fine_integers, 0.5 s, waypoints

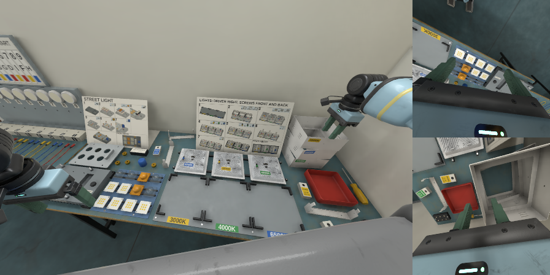R 497 -612 251, 0 1 -100, 97 -24 0, 44. L 311 332 267, 1 0 -100, 1 100 0, 110. Base. Head -8 42. Camera 112 -12 638, 74 -10 -67, -14 -99 0
49665,-61161,25082,-24732,-19270,-45,4409,31141,33205,26659,106,31358,-49,11000,0,0,0,-1395,7320

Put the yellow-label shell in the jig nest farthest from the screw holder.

48980,-62003,23196,-24843,-19173,-55,2194,31140,33218,26668,104,31361,-54,11000,-7,-3,1,-1414,7299
